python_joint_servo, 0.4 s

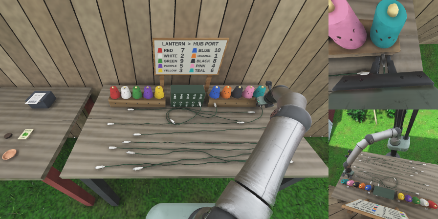R joints 44 68 14 48 -1 35 -46, 702 -484 47, 50 -17 -85, 1 -98 21, 19. Torso joints 491. Base. Head 0 46. Camera 14 150 704, 70 0 -72, 0 -100 0
arm.servo_j([0.774, 1.183, 0.239, 0.833, -0.015, 0.613, -0.798])
arm.gripper.move(0.019)
torso.move(0.491)
base.move(0.000, 0.000, 0.000)
head.move(0.000, 0.799)

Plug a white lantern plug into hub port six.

arm.servo_j([0.780, 1.168, 0.242, 0.855, -0.014, 0.609, -0.800])
arm.gripper.move(0.022)
